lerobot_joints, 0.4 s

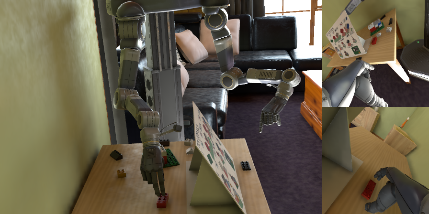R joints 38 29 -38 64 6 -51 29, 599 -335 61, 6 10 -99, 89 -46 1, 77, tips 15 1 124, 24 93 125, 7 93 125, -10 40 66, -21 39 60. L joints 55 16 -27 79 43 -104 -104, 379 292 65, 0 0 -100, -15 99 0, 71, tips 15 12 123, 15 -104 124, 6 -43 74, -10 -40 66, -21 -39 60. Torso joints 649. Base. Camera 1771 -788 777, -88 36 -32, 40 91 -8
{"right_j1.pos": 37.6, "right_j2.pos": 28.8, "right_j3.pos": -37.5, "right_j4.pos": 63.8, "right_j5.pos": 5.8, "right_j6.pos": -50.8, "right_j7.pos": 29.2, "right_grip.pos": 80, "right_thumb_x.pos": 15.0, "right_thumb_y.pos": 0.7, "right_thumb_z.pos": 124.2, "right_index_x.pos": 23.7, "right_index_y.pos": 92.6, "right_index_z.pos": 125.1, "right_middle_x.pos": 6.6, "right_middle_y.pos": 92.5, "right_middle_z.pos": 124.8, "right_ring_x.pos": -9.7, "right_ring_y.pos": 39.7, "right_ring_z.pos": 65.8, "right_little_x.pos": -21.2, "right_little_y.pos": 38.9, "right_little_z.pos": 59.6, "left_j1.pos": 54.7, "left_j2.pos": 16.1, "left_j3.pos": -27.3, "left_j4.pos": 78.8, "left_j5.pos": 43.1, "left_j6.pos": -104.1, "left_j7.pos": -103.9, "left_grip.pos": 74, "left_thumb_x.pos": 14.7, "left_thumb_y.pos": 12.1, "left_thumb_z.pos": 122.7, "left_index_x.pos": 14.9, "left_index_y.pos": -104.1, "left_index_z.pos": 124.2, "left_middle_x.pos": 6.0, "left_middle_y.pos": -43.1, "left_middle_z.pos": 73.7, "left_ring_x.pos": -10.0, "left_ring_y.pos": -40.0, "left_ring_z.pos": 65.6, "left_little_x.pos": -21.5, "left_little_y.pos": -39.3, "left_little_z.pos": 59.7, "t1.pos": 649.2, "forward.pos": 0.0, "left.pos": 0.0, "turn_left.pos": 0.0}

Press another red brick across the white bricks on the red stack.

{"right_j1.pos": 33.4, "right_j2.pos": 31.5, "right_j3.pos": -36.0, "right_j4.pos": 57.0, "right_j5.pos": 1.3, "right_j6.pos": -48.8, "right_j7.pos": 38.6, "right_grip.pos": 80, "right_thumb_x.pos": 15.2, "right_thumb_y.pos": 0.4, "right_thumb_z.pos": 124.3, "right_index_x.pos": 23.6, "right_index_y.pos": 92.4, "right_index_z.pos": 124.9, "right_middle_x.pos": 6.6, "right_middle_y.pos": 93.0, "right_middle_z.pos": 124.7, "right_ring_x.pos": -9.7, "right_ring_y.pos": 39.9, "right_ring_z.pos": 65.5, "right_little_x.pos": -21.0, "right_little_y.pos": 39.0, "right_little_z.pos": 59.1, "left_j1.pos": 54.7, "left_j2.pos": 16.0, "left_j3.pos": -27.3, "left_j4.pos": 78.8, "left_j5.pos": 43.1, "left_j6.pos": -104.1, "left_j7.pos": -103.9, "left_grip.pos": 73, "left_thumb_x.pos": 14.7, "left_thumb_y.pos": 11.7, "left_thumb_z.pos": 123.0, "left_index_x.pos": 15.0, "left_index_y.pos": -105.0, "left_index_z.pos": 123.9, "left_middle_x.pos": 6.0, "left_middle_y.pos": -43.2, "left_middle_z.pos": 73.8, "left_ring_x.pos": -10.0, "left_ring_y.pos": -40.1, "left_ring_z.pos": 65.7, "left_little_x.pos": -21.2, "left_little_y.pos": -39.2, "left_little_z.pos": 59.7, "t1.pos": 649.3, "forward.pos": 0.0, "left.pos": 0.2, "turn_left.pos": 0.0}
